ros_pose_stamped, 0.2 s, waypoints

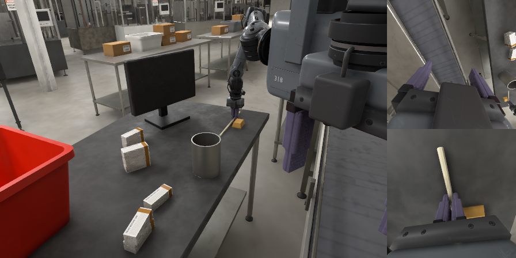R -160 -595 15, 0 0 -100, -54 84 0, 10. L 531 408 490, 0 0 -100, 0 -100 0, 94. Camera 753 513 658, -44 -78 -45, -86 50 -3
right_pose: {position: {x: -0.1598, y: -0.5950, z: 0.0154}, orientation: {x: -0.280, y: 0.960, z: 0.002, w: 0.001}}
right_gripper: {position: 0.0095}
left_pose: {position: {x: 0.5308, y: 0.4076, z: 0.4901}, orientation: {x: -1.000, y: 0.000, z: -0.001, w: 0.000}}
left_gripper: {position: 0.0940}

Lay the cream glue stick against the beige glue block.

right_pose: {position: {x: -0.1605, y: -0.5955, z: 0.0094}, orientation: {x: -0.280, y: 0.960, z: 0.001, w: -0.003}}
right_gripper: {position: 0.0000}
left_pose: {position: {x: 0.5310, y: 0.4076, z: 0.4900}, orientation: {x: -1.000, y: -0.001, z: -0.001, w: 0.000}}
